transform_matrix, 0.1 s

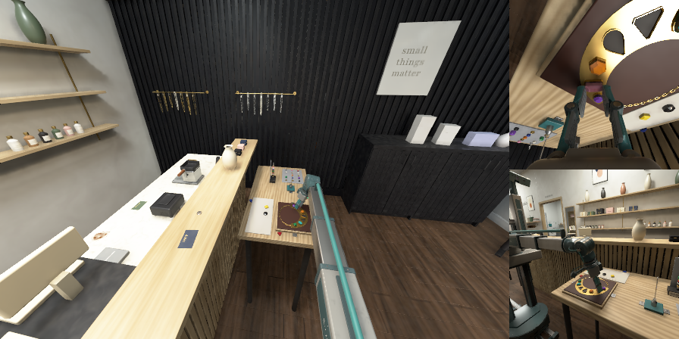R 933 36 48, 18 19 -97, -73 68 0, 26. Camera 45 184 795, 86 14 -49, 16 -99 0
matrix: -0.655 -0.735 0.176 0.933 -0.709 0.678 0.192 0.036 -0.261 0.001 -0.965 0.048; gripper: 0.026

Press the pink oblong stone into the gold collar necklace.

matrix: -0.655 -0.735 0.176 0.933 -0.709 0.678 0.192 0.036 -0.260 0.001 -0.966 0.043; gripper: 0.000
